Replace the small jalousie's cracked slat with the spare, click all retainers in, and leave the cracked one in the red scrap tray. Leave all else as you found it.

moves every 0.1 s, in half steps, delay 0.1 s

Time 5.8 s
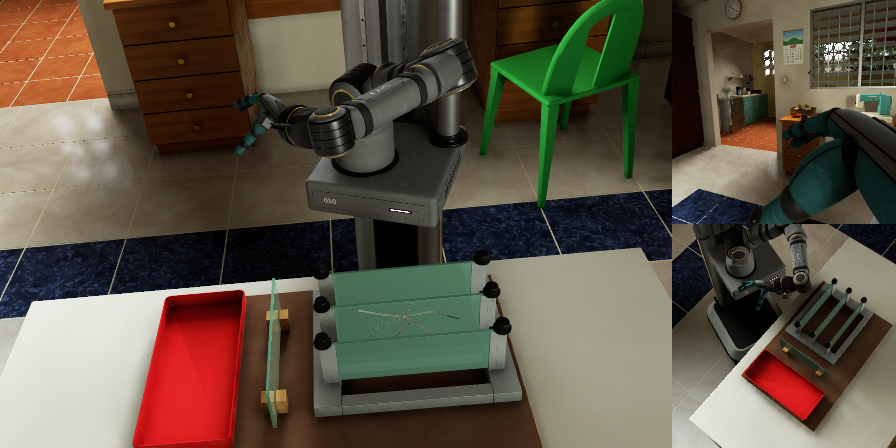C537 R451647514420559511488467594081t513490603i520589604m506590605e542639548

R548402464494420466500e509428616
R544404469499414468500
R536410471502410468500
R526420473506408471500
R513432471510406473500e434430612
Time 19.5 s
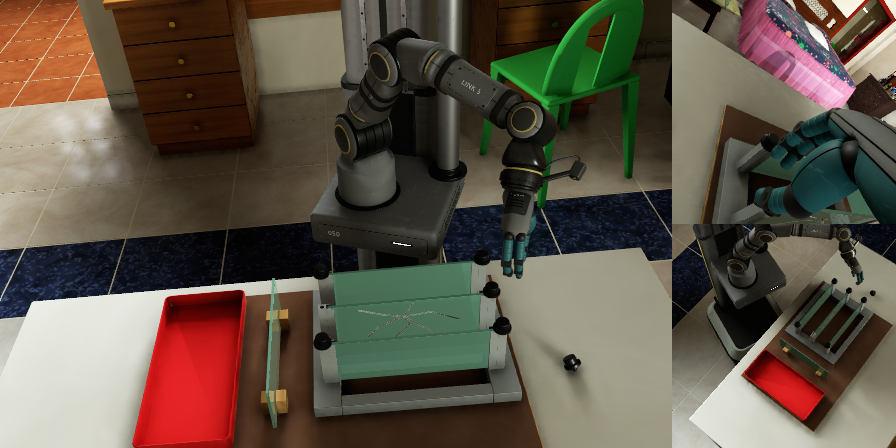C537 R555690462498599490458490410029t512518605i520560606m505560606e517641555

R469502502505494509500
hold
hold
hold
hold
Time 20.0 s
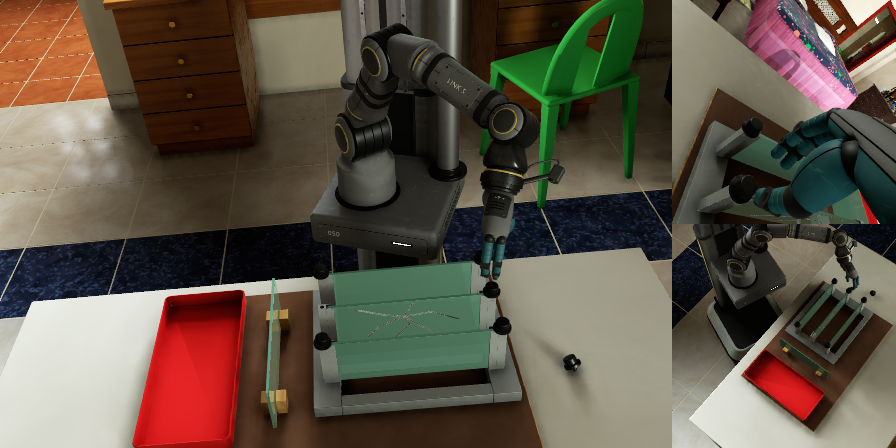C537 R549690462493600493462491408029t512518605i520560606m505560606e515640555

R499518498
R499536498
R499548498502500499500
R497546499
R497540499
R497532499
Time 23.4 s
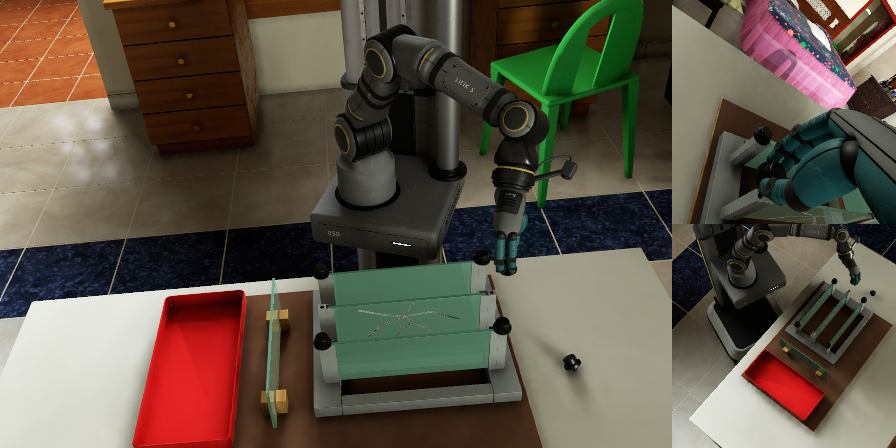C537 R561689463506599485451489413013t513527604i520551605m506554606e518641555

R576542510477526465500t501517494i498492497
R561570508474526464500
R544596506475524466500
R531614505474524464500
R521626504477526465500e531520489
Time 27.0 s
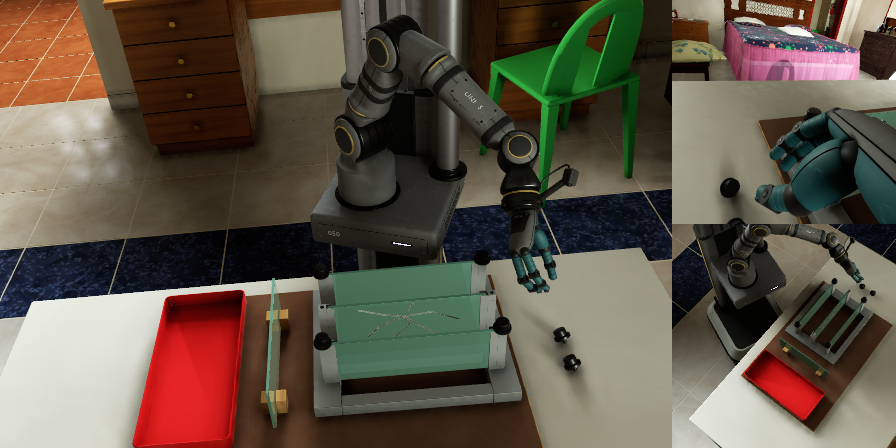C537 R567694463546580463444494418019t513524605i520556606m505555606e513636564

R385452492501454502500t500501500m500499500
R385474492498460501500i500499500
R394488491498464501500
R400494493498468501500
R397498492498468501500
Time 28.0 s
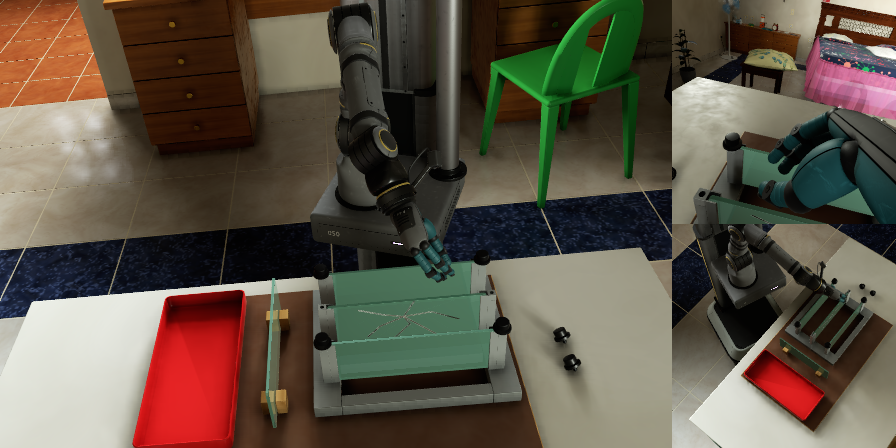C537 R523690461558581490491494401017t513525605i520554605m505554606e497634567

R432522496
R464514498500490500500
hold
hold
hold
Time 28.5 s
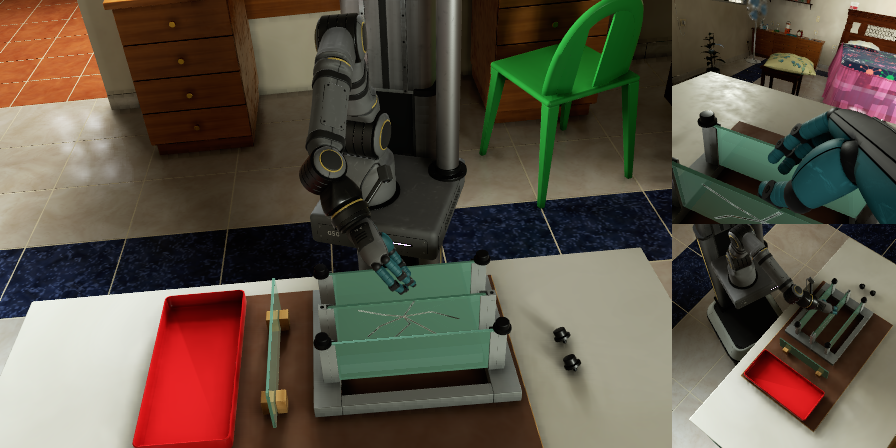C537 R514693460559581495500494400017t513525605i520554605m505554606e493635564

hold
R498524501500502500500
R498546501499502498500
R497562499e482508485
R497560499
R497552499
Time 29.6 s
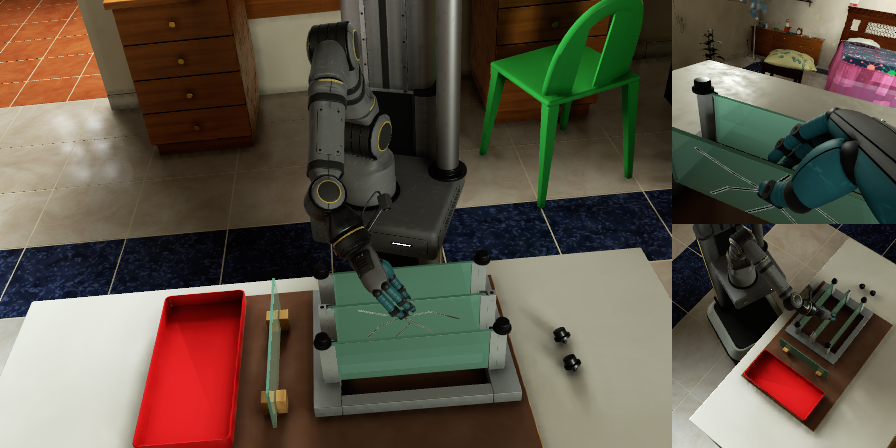C537 R514707461560580494499493400017t513525605i520554605m505554606e490637560

Rt500505500i500495500m500494500
R500500500t500505500i500494500
Rt500505500i500494500m500494500
Rt500505500i500494500m500494500
Rt500505500i500494500m500494500
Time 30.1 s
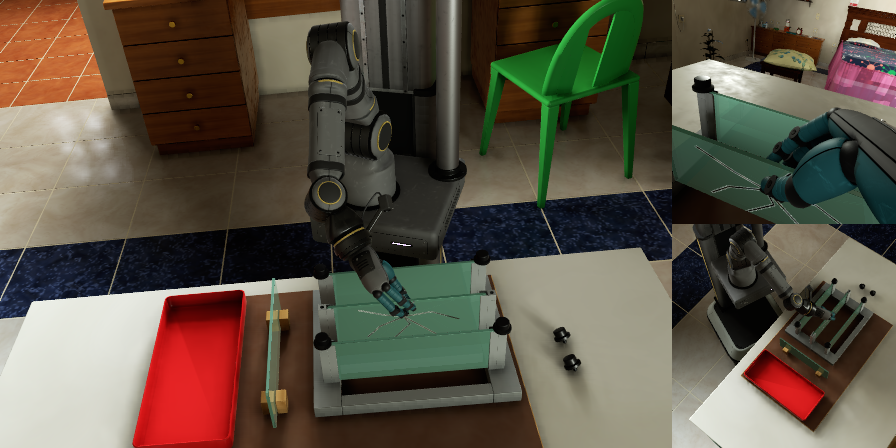C537 R514707461560580494499493400005t513530605i520547606m505547606e490637559

R498496501i500499499m500499499
R498486501t500505498i499496498m500496497
R500470500t501509496i498495497m500494496
R498444501t501512495i498492497m499492496
R498424501t502512495
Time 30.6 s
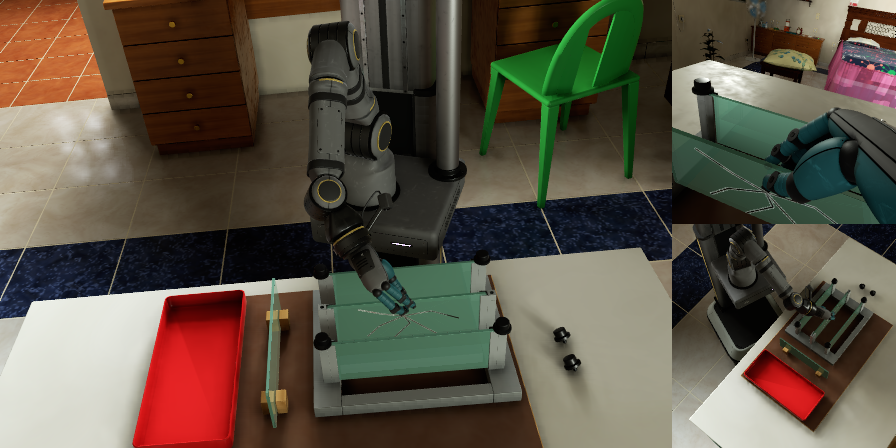C537 R514705460560580494499493400001t512532605i520545605m506545606e491637561

R498406501t502513496i498494498
R498398501
R498396501
R498400501
R498412501
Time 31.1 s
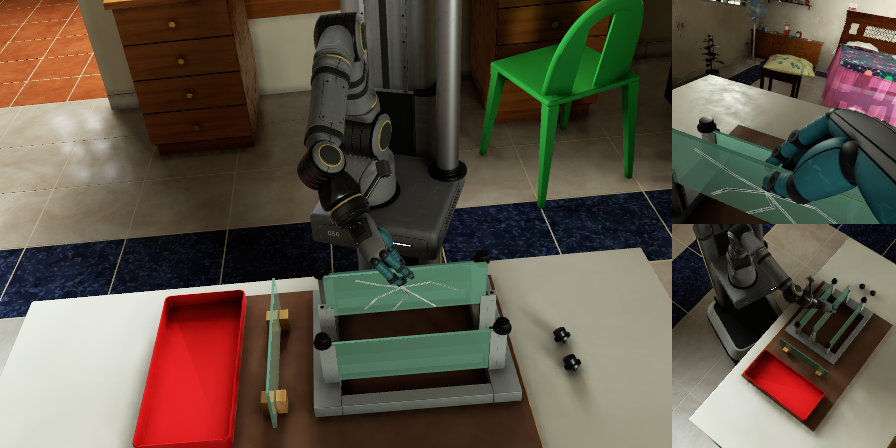C537 R514684460560580494499493400000t512532605i520545605m505545606e494635566

R498430501
R498454501
hold
hold
hold
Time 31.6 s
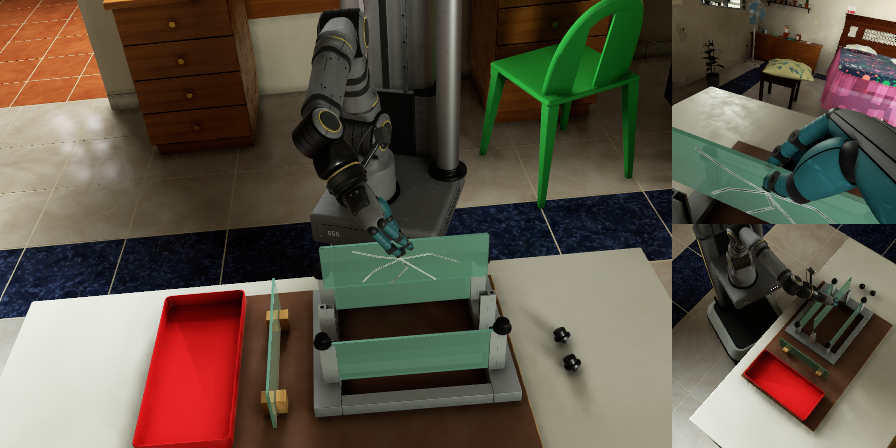C537 R514675461560580494499493400000t512532605i520545606m505545606e495634567

hold
R478498499502510499500
R460498499502522499500
R435498497503536498500
R422500498503542498500
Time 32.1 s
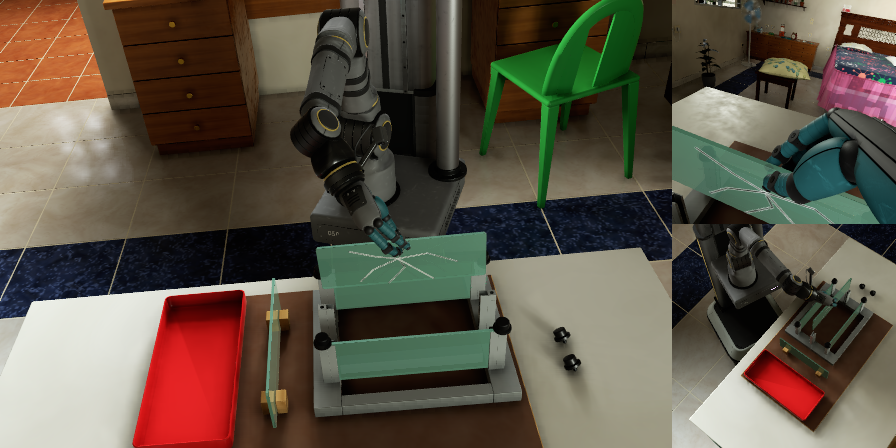C537 R509675460559580489489494401000t512532605i520545606m505545606e495634569

R413500499503548498500
R410500498503550498500
R408498499503550498500
R409498496505550497500
R409500496505550497500
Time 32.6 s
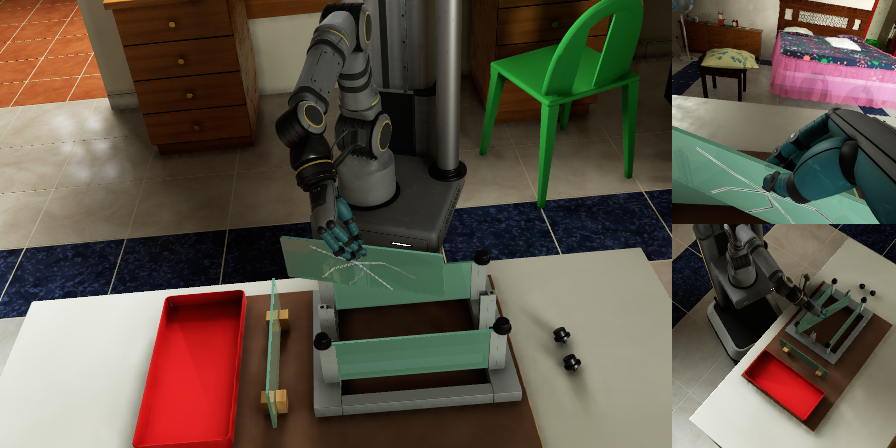C537 R493675459555579473460497409000t512532605i520545606m505545606e496633572

R411500495503550498500
R410500498503550498500
R410498498503550498500
R410498498503550498500
R411498495503552498500
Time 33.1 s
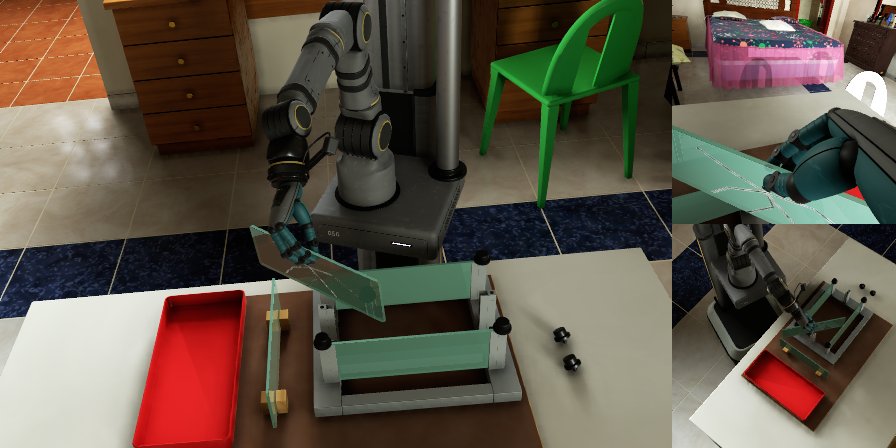C537 R473675458543580457428501430000t512532605i520545606m505545606e495633572

R411498495503552498500
R413500494503552498500
R411500495503550498500
R411500495505550497500
R411498495504550495500t503513495m500494498
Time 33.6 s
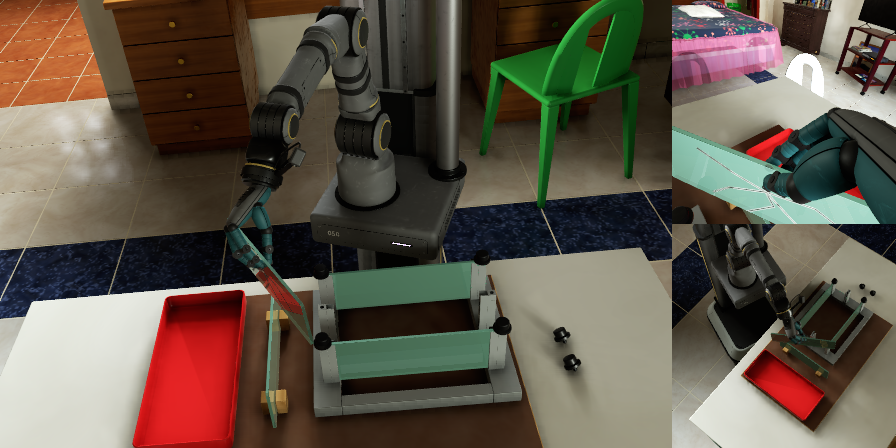C537 R454676456527580447408504460000t512532605i520545606m505545606e493634567

R413502494504552495500
R411514495504550495500
R413532494503548493500
R425568496504538488500
R442602497504528484500
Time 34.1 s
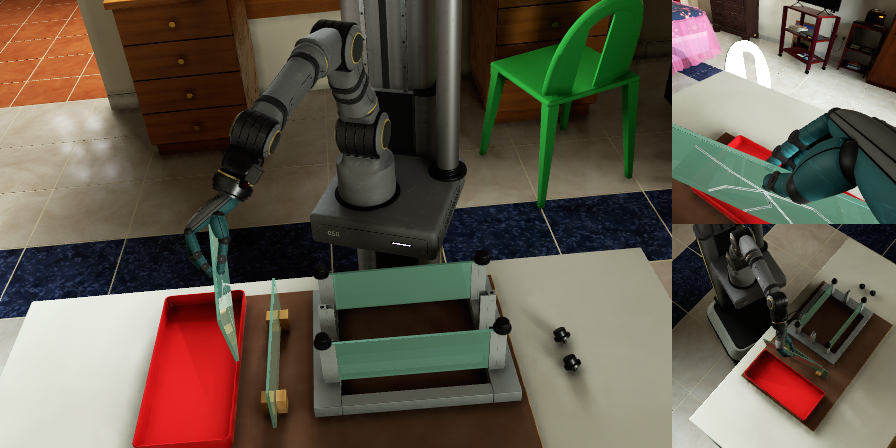C537 R438679455513581443401509490000t512532605i520545606m505545606e490638557

R461628498502514480500
R471636499501506478500
R477624500500502477500
R479604501501500474500
R480574502501500474500
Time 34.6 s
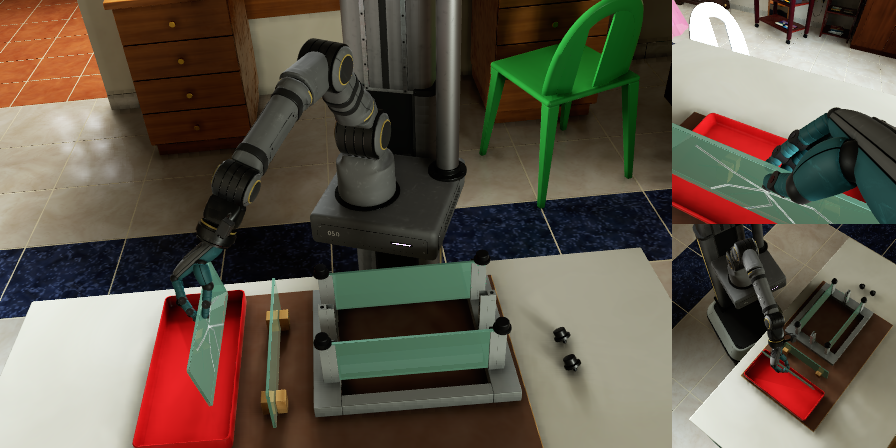C537 R431704455519580443403523499000t512532605i520545606m505545606e483644550

R482550501500500472500
R487528501501500474500
R488516500502500476500
R491510501501500474500
R491510501501500471500
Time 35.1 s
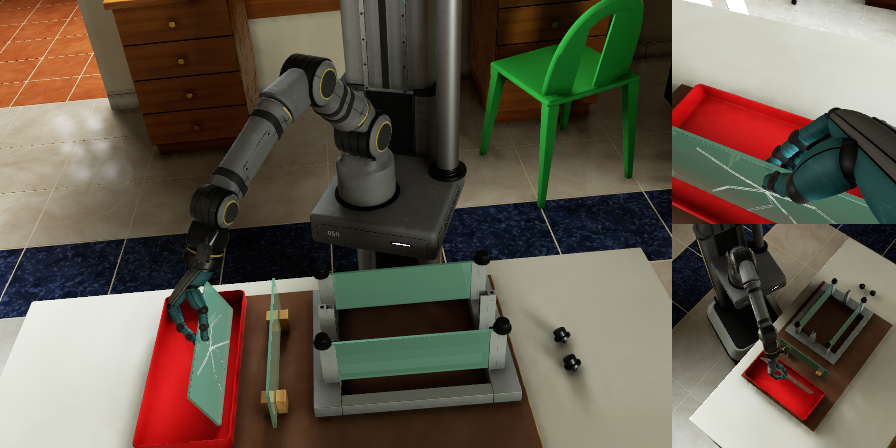C537 R428713455534576444409540500000t512532604i520545606m505545606e476648548

R494510501500500469500
R494508501501500474500
R496504500
R497502499499500491500i499494498m500493496
R500500500
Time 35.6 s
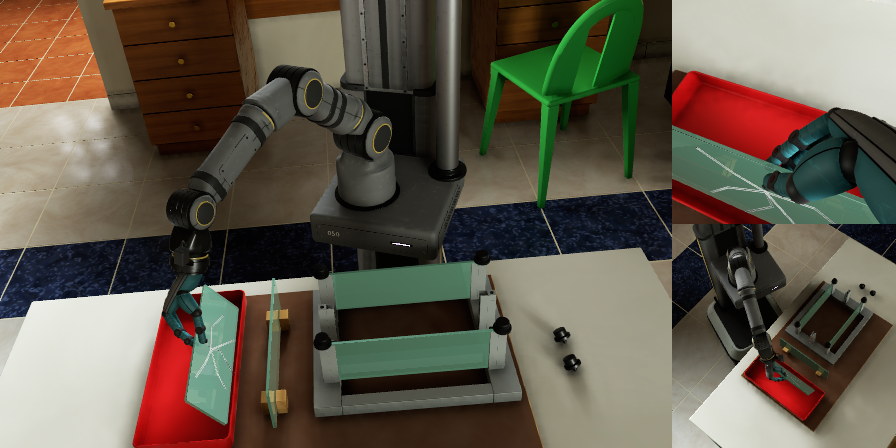C537 R427715455546569444417556500000t513532604i520545606m505545606e470652547

hold
hold
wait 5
R501500502t501506498i500497499m499496498
Rt499500500i500499500m500499500
Rt500499500i500501500m500501500
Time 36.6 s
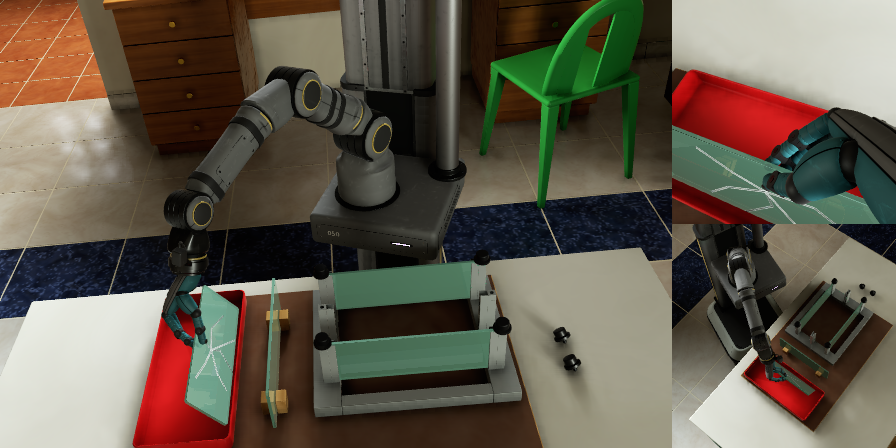C537 R427715455547569444417556500002t513531605i520546606m506545606e470652548

Rt500499500i500502500m500502500
Rt500498500i500503500m500503500
Rt500497500i500503500m500503500
Rt500494500i500508500m500508499
Rt500496500i500507499m500508498
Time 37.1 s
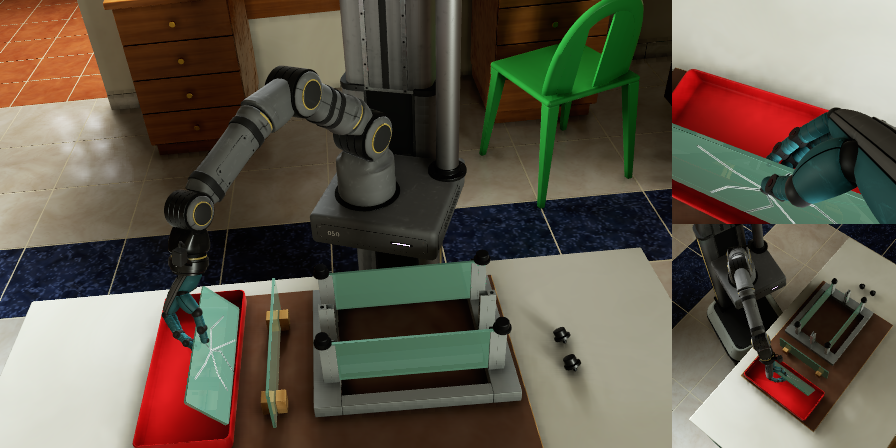C537 R427715455547569444417556500011t512528605i521551606m506551606e470652548

Ri499506498m499506498
Rm499502499
R493504500t500498500m500499501
R483514499m500498501
R471522499i500498500
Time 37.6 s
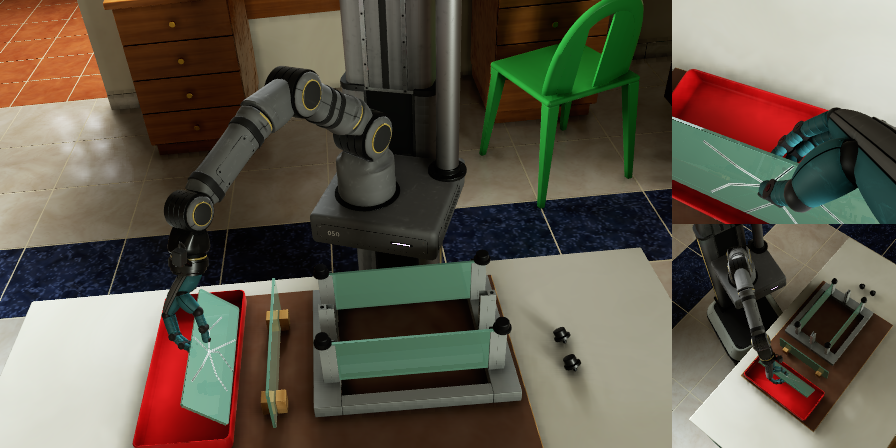C537 R426716455547569444417556500020t512524605i520558604m505556606e470652547

R467528499m500498500
R468530498i500497500
R471532499i500497500
R478520499i500496500
R485496502m500499499
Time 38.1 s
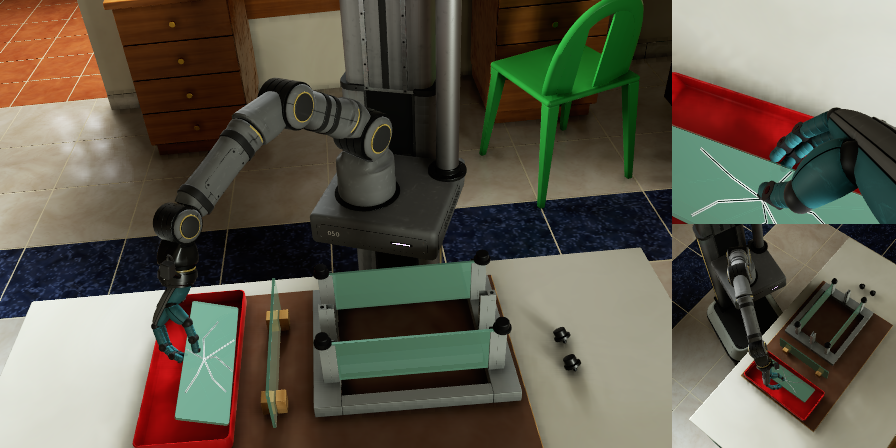C537 R421722454547569444417556500019t512524605i520555605m505555606e466657545

R500464500500500507500t500502500i500502501m500498499
R516432500499500517500t500501500i500500501m500498499
R533410497499500529500
R542398496497502537500
R552398497495502545500
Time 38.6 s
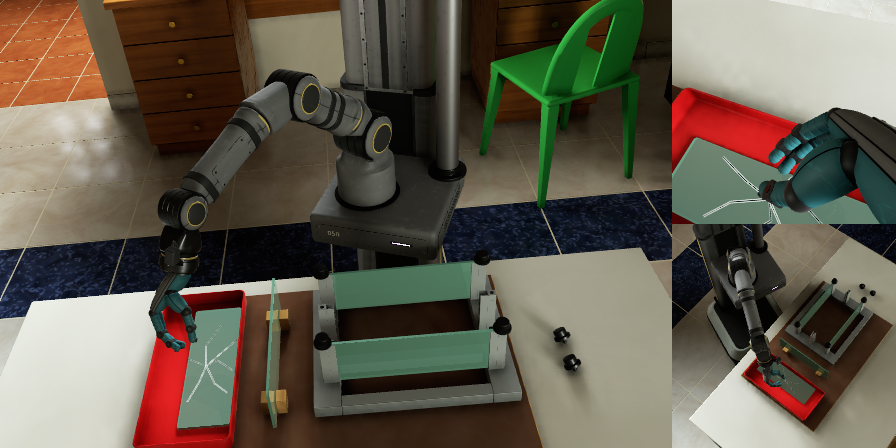C537 R423710454538573443411545500017t512525605i520554606m505554605e473650547

R562404495494502548500
R581422498494502548500
R602442499496502547500
R620466502495502545500
R630486503495502543500e577472535
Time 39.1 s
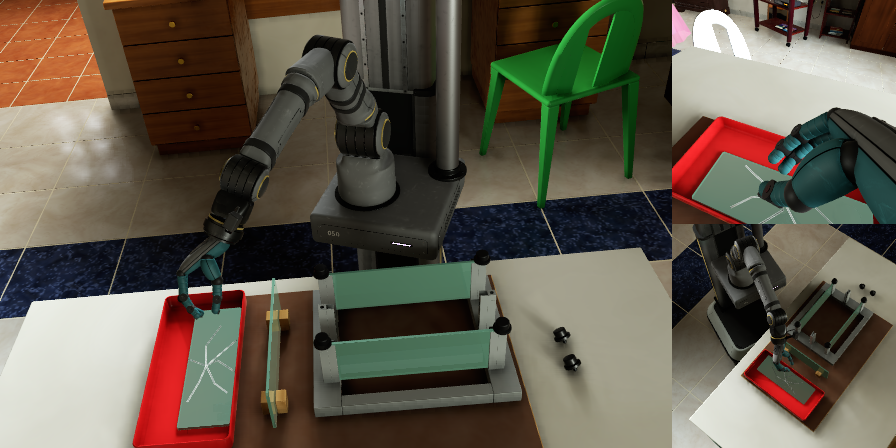C537 R442694454508579440401510500017t512525605i520554606m505554605e492639554

R621500504496502535500
R602506502498502527500
R571506502497502518500
hold
hold
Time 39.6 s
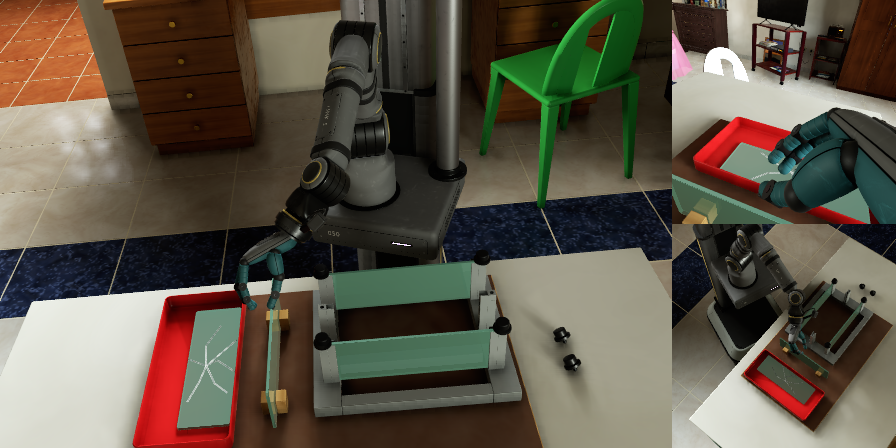C537 R459695454495578438400494501017t512525605i520554606m505554605e501637559

R502500499501500502500
hold
hold
R498522501
R497544499
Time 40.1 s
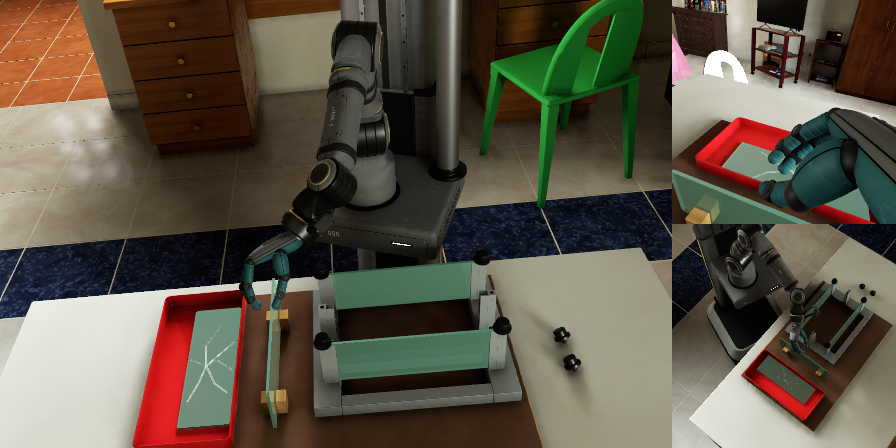C537 R459697454494578438400494501017t512525605i520554606m505554605e501637558

R497562499
R499566498
R497562499
R497552499
R498546501
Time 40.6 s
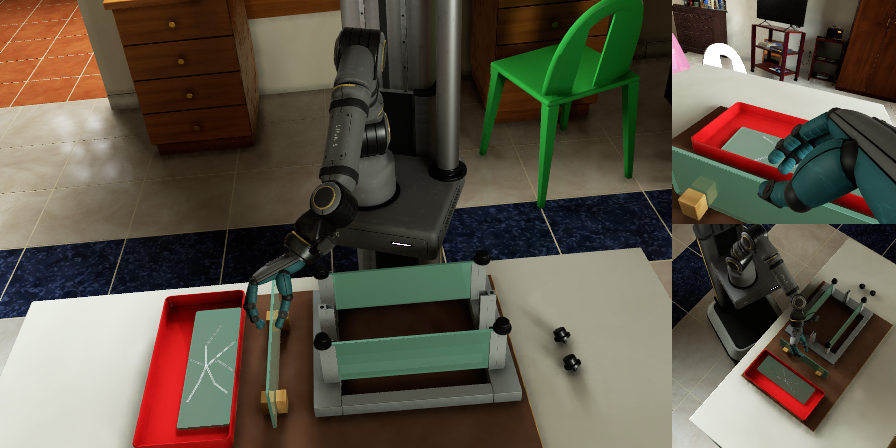C537 R458709454494579438400493501017t512525605i520554606m505554605e502639553

R500538500
R498526501
hold
hold
Rt500504500i500496500m500497500
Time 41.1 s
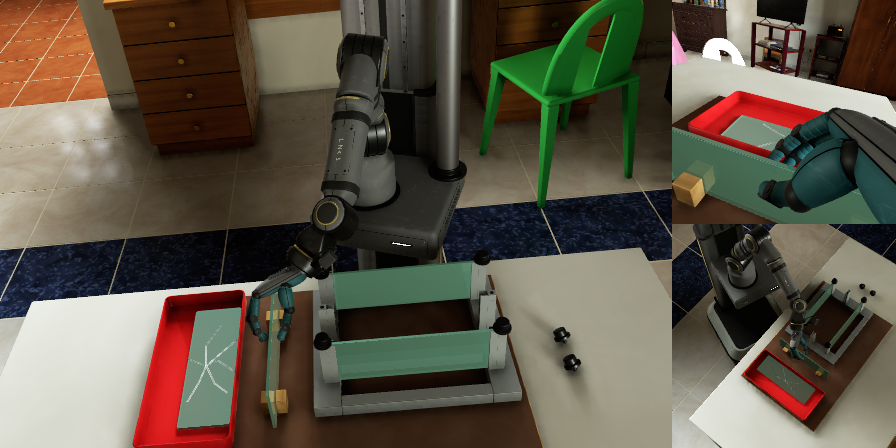C537 R458713454494578438400493501016t512525605i520554606m505554605e503641551

R500500500t500506500i500493500m500495500
hold
Rt500506500i500493499m500495500
Rt500506500i500493499m500495500
Rt500506500m500495500
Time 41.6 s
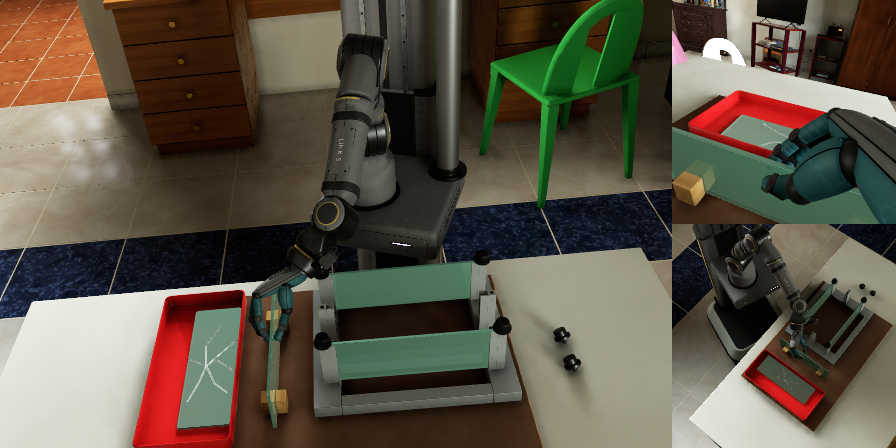C537 R459713454494578438400493501002t512531605i520546606m505547606e503641551

Rt500501500i500499500m500495500
Rt501507498i499497499m500499499
Rt501511496i498495498m500498498
Rt501515494i498494497m499496497
R497496499i498493497m499495497
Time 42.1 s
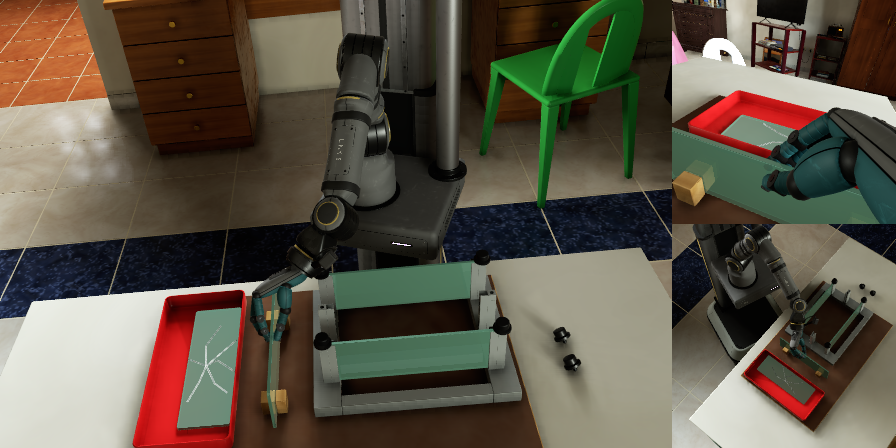C537 R459713454494579438400493501000t512533605i520546606m505546605e503641551

R497482499t501512495
R498462501
R498434501
R498414501
R498396501
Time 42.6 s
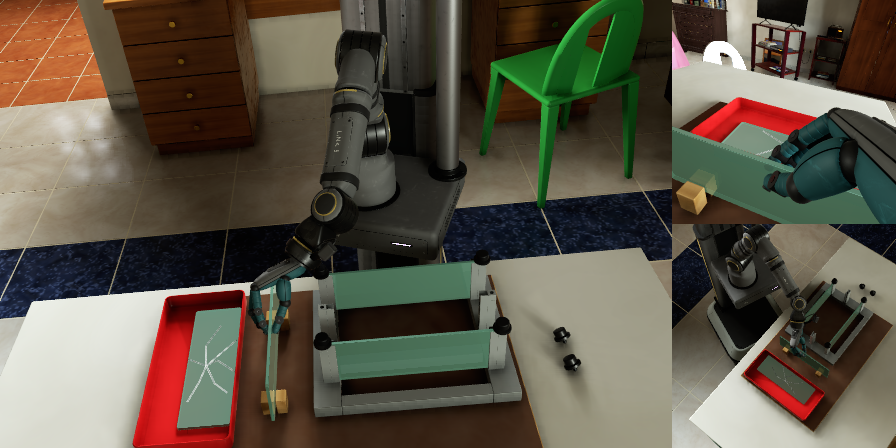C537 R458705454494578438400493501000t512533605i520545606m505546605e502639555

R499388503
R499384503
R498386501
R500400500
R498418501
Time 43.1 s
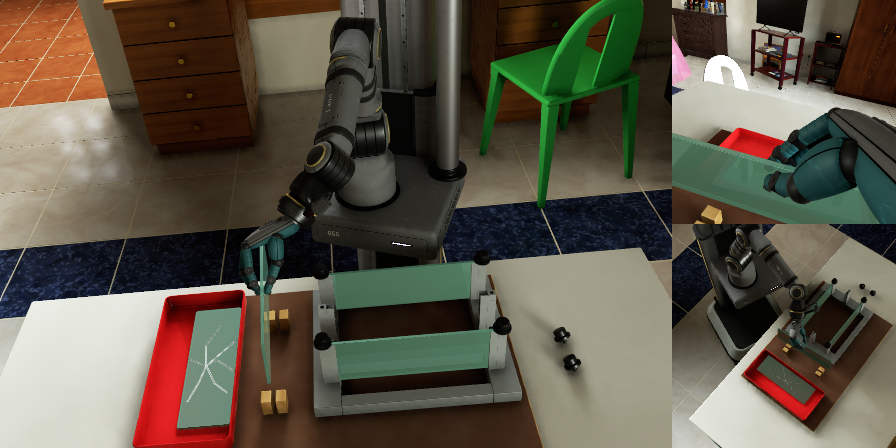C537 R459681454494579438400494501000t512533605i520545606m505546605e500636561

R498448501
hold
hold
hold
hold
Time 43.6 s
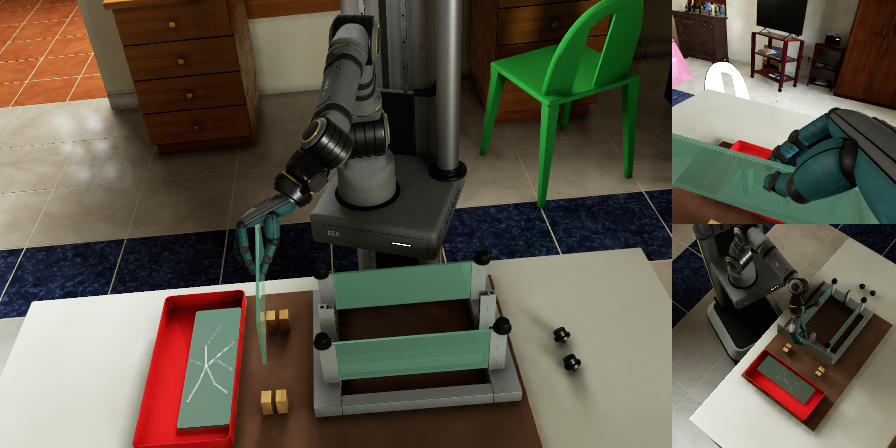C537 R458677454494579438400494501000t512533605i520545606m505546605e500635562

hold
hold
hold
hold
R510498501500490500500
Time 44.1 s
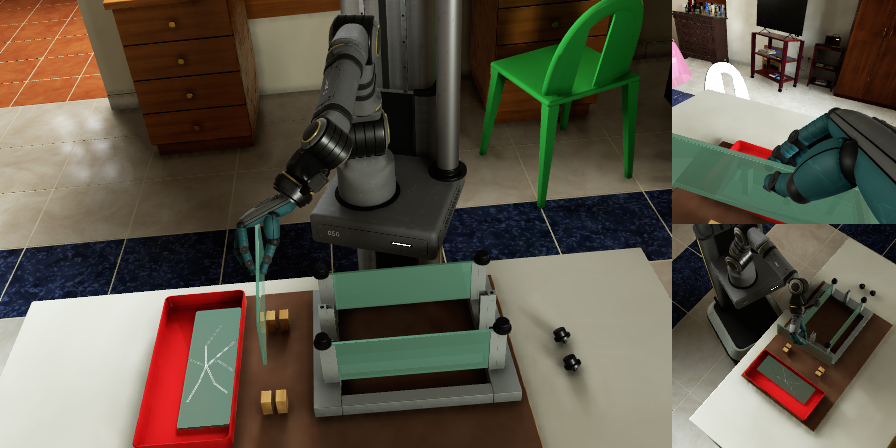C537 R458677454494579438400494501000t512533605i520545606m505546605e500635562

R524498504500478500500
R541496506500466500500
R551494507500456500500t503512496
R558496507502452499500
R559496509502450499500
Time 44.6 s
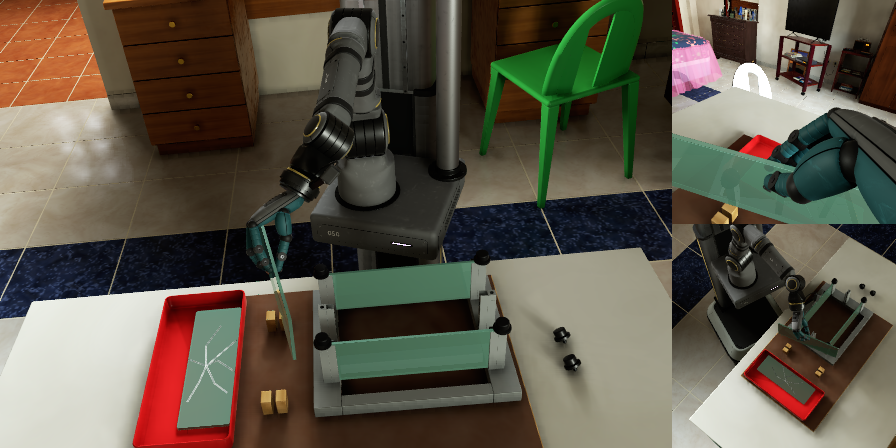C537 R467676455508579439403494478000t512533605i520545606m505546605e499633569

R559496509502450499500
R559494509502450499500
R560496506502450499500
R560496506502450499500
R560496506502448499500
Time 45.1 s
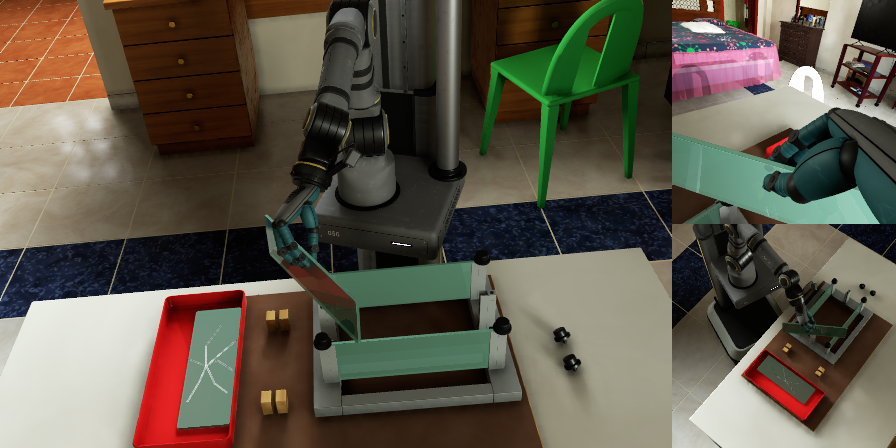C537 R481676457531579448418495443001t512532605i520545606m505546605e499632575

R560496506502448499500
R560496506502448499500
R561494505500448500500
R561494505500448500500
R561496505502448499500
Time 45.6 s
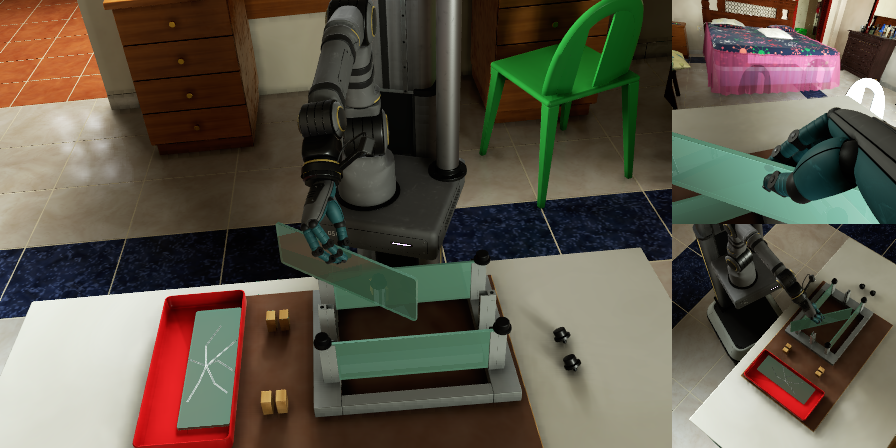C537 R493676458546580461440495420001t512533605i520545606m505546605e499632576

R561496505502448499500
R561496505502448499500
R563496504502448499500
R563498504502448499500
R560506503502452499500
